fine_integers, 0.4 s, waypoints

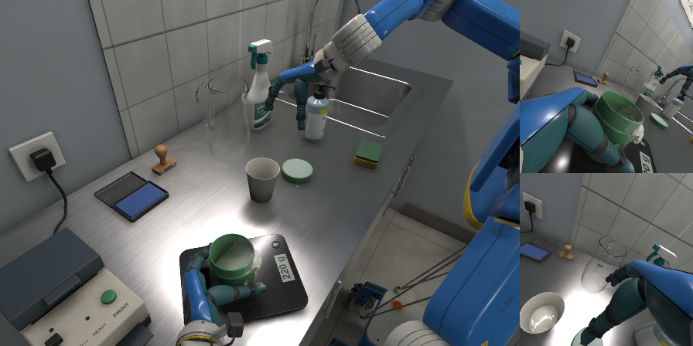R 552 190 1093, 5 25 -97, 98 -19 0, 96, tips 15 -9 124, 21 101 126, 4 103 125. L 428 512 962, -1 -94 -34, -100 1 0, 96, tips 15 15 122, 22 -107 124, 5 -107 126. Camera 208 754 1461, 45 -62 -64, -79 -61 5
55184,19048,109264,-22796,-18881,-2991,9580,1500,-881,12402,2061,10125,12568,376,10274,12489,42798,51193,96224,14536,-14695,10134,9600,1489,1511,12191,2171,-10653,12373,460,-10655,12556

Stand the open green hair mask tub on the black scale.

55202,19055,109257,-22797,-18880,-2993,9600,1478,-887,12440,2061,10250,12526,370,10279,12483,42823,52611,96525,14535,-14696,10133,9600,1559,1293,12238,2167,-10576,12422,466,-10723,12538
